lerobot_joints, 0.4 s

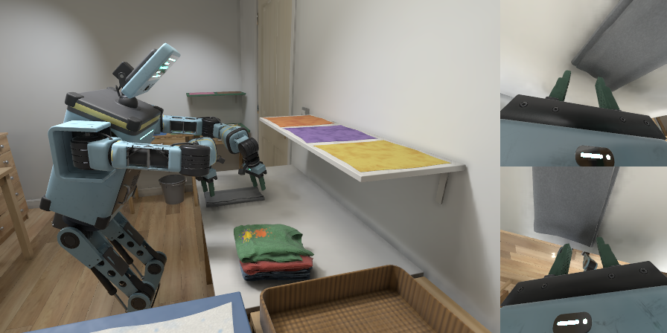R joints 111 10 -100 108 -103 75 62, 386 52 73, 8 13 -99, 62 -78 -5, 47. L joints 109 15 -95 73 69 -83 -82, 619 101 72, 23 17 -96, -61 79 -1, 47. Torso joints 422. Base. Camera 539 -1139 598, 3 95 -33, 100 -4 -1
{"right_j1.pos": 111.1, "right_j2.pos": 9.7, "right_j3.pos": -99.7, "right_j4.pos": 108.4, "right_j5.pos": -102.7, "right_j6.pos": 74.9, "right_j7.pos": 62.2, "right_grip.pos": 43, "left_j1.pos": 108.7, "left_j2.pos": 15.1, "left_j3.pos": -95.0, "left_j4.pos": 72.9, "left_j5.pos": 69.4, "left_j6.pos": -83.4, "left_j7.pos": -81.6, "left_grip.pos": 43, "t1.pos": 422.3, "forward.pos": 0.0, "left.pos": 0.0, "turn_left.pos": 0.0}

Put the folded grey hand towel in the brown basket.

{"right_j1.pos": 109.0, "right_j2.pos": 11.9, "right_j3.pos": -99.1, "right_j4.pos": 109.0, "right_j5.pos": -105.6, "right_j6.pos": 74.2, "right_j7.pos": 75.6, "right_grip.pos": 43, "left_j1.pos": 109.1, "left_j2.pos": 13.9, "left_j3.pos": -98.0, "left_j4.pos": 75.1, "left_j5.pos": 66.4, "left_j6.pos": -82.4, "left_j7.pos": -91.5, "left_grip.pos": 43, "t1.pos": 421.8, "forward.pos": 0.0, "left.pos": 0.1, "turn_left.pos": 0.0}
